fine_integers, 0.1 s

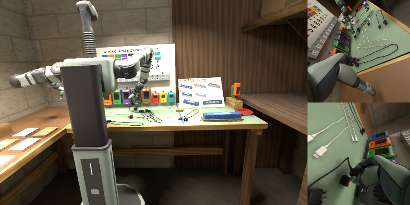R 484 -146 76, 31 -10 -94, 31 95 1, 16, tips 13 25 104, 19 54 105, 6 54 105, -8 36 47. L 333 381 174, 0 -1 -100, -43 90 -1, 81, tips 13 10 103, 18 -89 104, 3 -90 105, -11 -90 102. Base. Camera -905 -416 447, 97 6 -25, 4 -100 -5
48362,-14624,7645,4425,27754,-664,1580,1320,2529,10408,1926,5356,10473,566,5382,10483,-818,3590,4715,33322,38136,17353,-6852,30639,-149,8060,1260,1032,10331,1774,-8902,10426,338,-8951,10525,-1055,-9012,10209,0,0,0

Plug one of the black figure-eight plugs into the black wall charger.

49957,-15406,7478,1919,28017,-260,86,1332,4362,9753,1809,4574,10213,486,4279,9980,-813,3517,4780,33331,38149,17353,-6854,30646,-158,8060,1260,1028,10332,1774,-8899,10427,338,-8948,10526,-1056,-9014,10208,9,13,2
